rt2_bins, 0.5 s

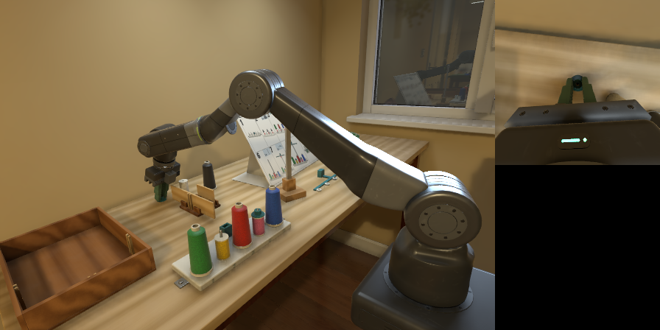R 824 189 18, 33 7 -94, 20 -98 0, 17. Base. Camera -32 606 419, 67 -66 -33, -72 -69 -7

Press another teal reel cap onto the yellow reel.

0 128 128 139 129 128 129 255 128 128 128
